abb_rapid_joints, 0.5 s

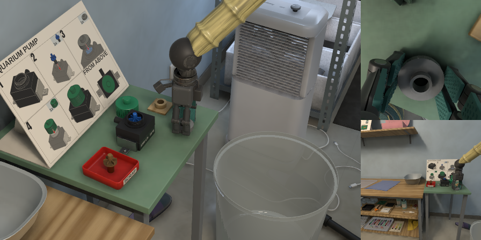R joints 119 25 25 84 -47 -49 -149, 855 -279 20, 0 0 -100, -8 -100 0, 53. Torso joints 600. Camera 646 1039 1109, 13 -77 -63, -98 -18 1
MoveAbsJ [118.8,24.8,25.1,84.0,-47.3,-48.8,-148.8], vmax, fine, tool0;
g_MoveTo 53.1;
Set_torso [600.4];

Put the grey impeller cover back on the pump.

MoveAbsJ [120.8,25.0,25.1,84.5,-46.7,-50.3,-148.6], vmax, fine, tool0;
g_MoveTo 43.3;
